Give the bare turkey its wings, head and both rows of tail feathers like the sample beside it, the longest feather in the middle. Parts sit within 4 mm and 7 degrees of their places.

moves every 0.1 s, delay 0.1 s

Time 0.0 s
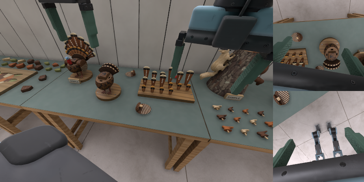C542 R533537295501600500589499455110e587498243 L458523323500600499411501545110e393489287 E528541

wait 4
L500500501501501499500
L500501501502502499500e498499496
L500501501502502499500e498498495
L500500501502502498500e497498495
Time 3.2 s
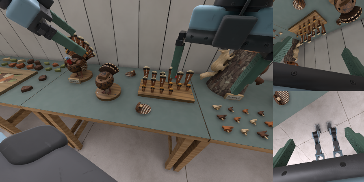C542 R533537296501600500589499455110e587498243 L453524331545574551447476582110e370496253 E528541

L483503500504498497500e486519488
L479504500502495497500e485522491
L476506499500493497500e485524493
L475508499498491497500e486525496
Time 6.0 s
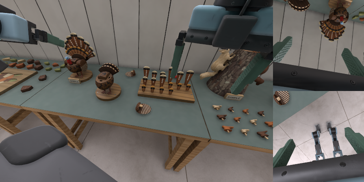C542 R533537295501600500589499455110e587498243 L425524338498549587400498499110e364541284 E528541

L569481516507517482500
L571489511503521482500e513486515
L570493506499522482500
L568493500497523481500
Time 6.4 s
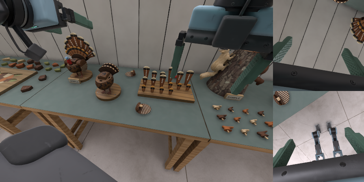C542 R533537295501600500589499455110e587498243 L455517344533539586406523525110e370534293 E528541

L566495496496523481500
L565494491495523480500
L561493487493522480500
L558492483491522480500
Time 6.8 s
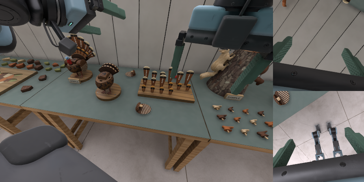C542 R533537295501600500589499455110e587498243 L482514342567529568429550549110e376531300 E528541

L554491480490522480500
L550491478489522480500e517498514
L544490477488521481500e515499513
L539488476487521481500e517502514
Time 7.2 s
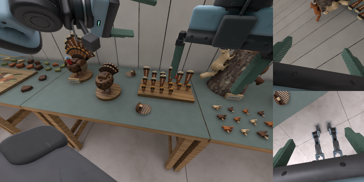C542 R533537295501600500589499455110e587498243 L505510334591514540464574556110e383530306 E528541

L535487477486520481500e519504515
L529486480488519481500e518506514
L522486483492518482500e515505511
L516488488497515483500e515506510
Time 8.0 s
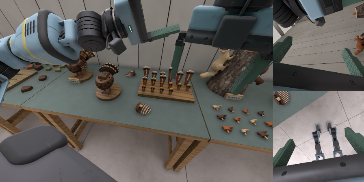C542 R533537295501600500589499455110e587498243 L522503323595470494528577557110e395535316 E528541

L499517488519510492500e506510506
L498522484516512494500e506508503
L496526479513515496500e507509504
L494529475509519499500e506508504
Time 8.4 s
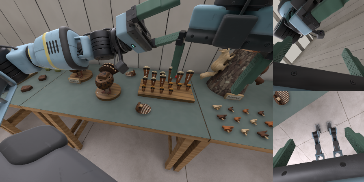C542 R533537295501600500589499455110e587498243 L521511318590466473543560567110e397539317 E528541

L492532472506521503500e507507504
L490531470505523507500e508505504
L488532469506523510500e509504504
L487530471508522511500e512500505
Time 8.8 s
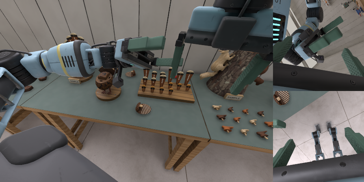C542 R533537296501600500589499455110e587498243 L518525305578474443560557556110e400543319 E528541

L486528473511521511500e512497505
L486523478515518510500e510494504
L486521482518515509500e509491503
L487520487520513508500
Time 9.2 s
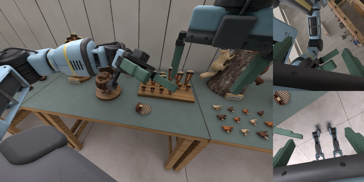C542 R533537295501600500589499455110e587498243 L513535294560498420566558548110e404541321 E528541

L488518492522512507500
L488517497523511506500
L488515501523509506500
L489514505523508507500
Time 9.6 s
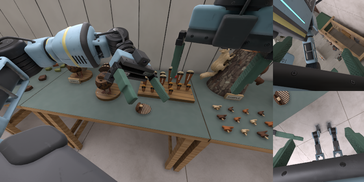C542 R533537295501600500589499455110e587498243 L507543290544531416569549554110e408534321 E528541

L490513509523507507500e505484499
L490511512521505506500e506487499
L490509514520504507500e504486498
L491507516520503507500e505486498
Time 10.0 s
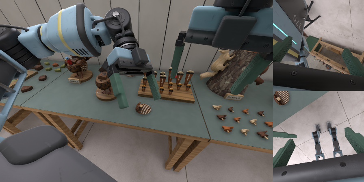C542 R533537295501600500589499455110e587498243 L502549295531564429569537563110e411526321 E528541

L492504517519503507500
L492502518518502507500
L492501519517501507500
L492499519516500506500
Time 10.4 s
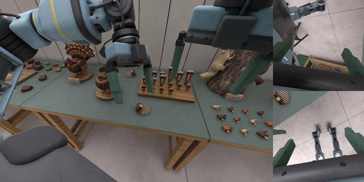C542 R533537295501600500589499455110e587498243 L498550303520583448567526569110e413520320 E528541

L492498518516500506500
L493497518515499505500
L493495517513499505500
L494494516512499505500
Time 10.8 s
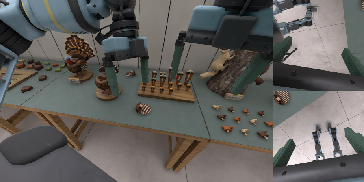C542 R533537295501600500589499455110e587498243 L495549310513594468565517574110e414514318 E528541

L494494514512498504500e503493498
L495494513510498504500
L495494512509498503500
L496494511508499503500
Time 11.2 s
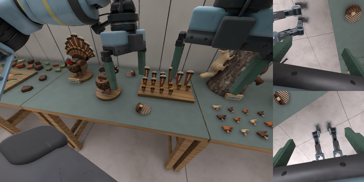C542 R533537296501600500589499455110e587498243 L492546316508598483562509578110e414512317 E528541

L496495509507499503500
L497495508506499502500
L497495506505499502500
L497497505504499501500
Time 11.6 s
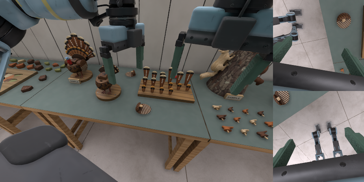C542 R533537296501600500589499455110e587498243 L491544319505599491561504579110e415510316 E528541

L498498503503499501500
L499498502
hold
L500500500501500500500
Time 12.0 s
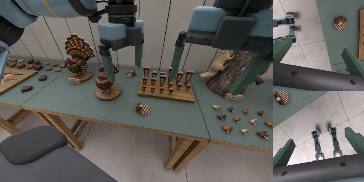C542 R533537296501600500589499455110e587498243 L490543320503600494560502580110e415509316 E528541

L500500500
hold
hold
B503502501
B512507503
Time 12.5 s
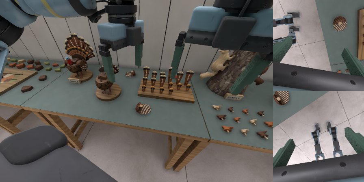C542 R533537296501600500589499455110e587498244 L490543320503600495560502580110e415509316 E528541

B523513506
B534520509
B543525512
B550529514
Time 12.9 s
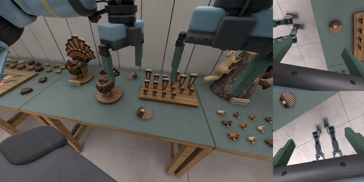C542 R533537296501600500589499455110e587498244 L490543320503600496560501580110e415509316 E528541

B554531515
B555531515
B553531514
B548528513
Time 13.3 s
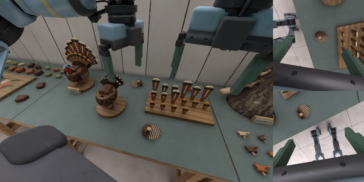C542 R533537296501600500589499455110e587498246 L490543320503600495560502580110e414508318 E528541

B542525512
B534520510
B523513506
B511506503
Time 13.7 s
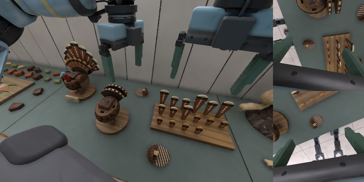C542 R533537295501600499589499455110e587498243 L490543320503600495560502580110e415508316 E528541

hold
hold
hold
hold
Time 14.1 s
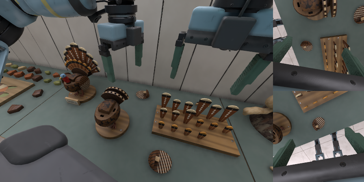C542 R533537296501600500589499455110e587498244 L490543320503600495560502580110e415509316 E528541

hold
hold
hold
L501504504500499500486
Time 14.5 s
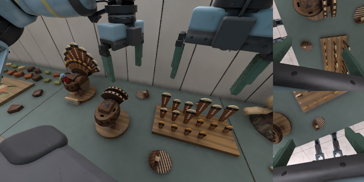C542 R533537296501600500589499455110e587498243 L490543320503600495560502580110e415509316 E528541

L503511510500498500460
L507520519500497500460
L510528527500495500460
L512534532499492500466
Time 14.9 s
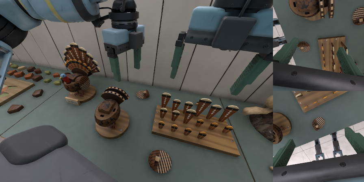C542 R533537296501600500589499455110e587498243 L492549326503600495556502583072e417512318 E528541

L512537536499490500500
L512539537500488500500
L513539537500485500500
L513539537500484501500
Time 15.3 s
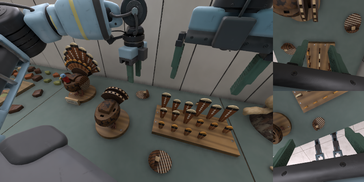C542 R533537296501600500589499455110e587498243 L497566342503600495542503591045e423520322 E528541

L513539537500483501500e523514507
L514539537500484500500
L514539537501485500500
L513539535500488500500
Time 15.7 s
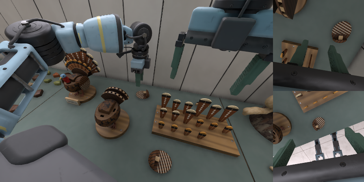C542 R533537296501600500589499455110e587498243 L502581356503600495522505598045e431526325 E528541

L512537533500491500500
L510534527500493500500
L509529521501495500500
L506522513
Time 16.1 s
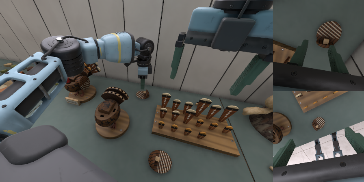C542 R533537296501600500589499455110e587498243 L506599371503600495506505600045e446537326 E528541

L503517507
L501509504500499499500
L501503501
L501501500
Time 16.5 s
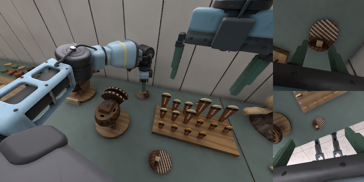C542 R533537296501600500589499455110e587498243 L507605375504600495504505600045e449540326 E528541

hold
L500500500
hold
L500500500
L500503500
L500506501500501500500
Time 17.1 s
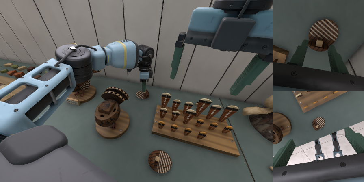C542 R533537296501600500589499455110e587498243 L508605374504600495504505600045e449540326 E528541

L500510501
L500513501
L501512500501501500500
L501508500
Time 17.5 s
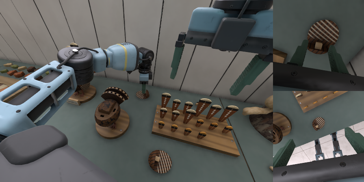C542 R533537296501600500589499455110e588498243 L508609375504600495505505600045e449543326 E528541

L500504500
L500502500
hold
hold
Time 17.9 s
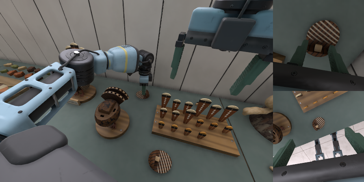C542 R533537296501600500589499455110e588498243 L508612375504600496506504600045e449544326 E528541

hold
L500503500
L500507500
L500509500
L500508500
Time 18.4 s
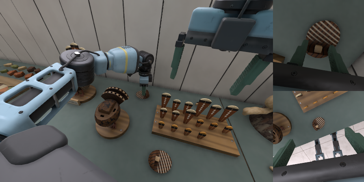C542 R533537296501600500589499455110e587498243 L508614375504600496506504600045e450545326 E528541

hold
hold
L500500500500500499460
L500500500500500499460
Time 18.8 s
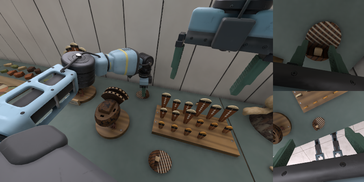C542 R533537296501600500589499455110e587498243 L508615375504600496506504600045e450546326 E528541

L500500500500500500460
L500500500500500500472
hold
hold
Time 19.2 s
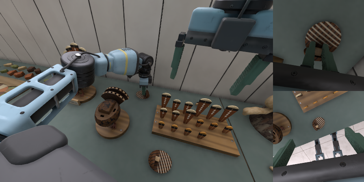C542 R533537296501600500589499455110e587498243 L508615375504600496506504600015e449546326 E528541

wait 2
R500502502501501502500
R499505504502503505500
R498509507504506510500
R497512511506510514500
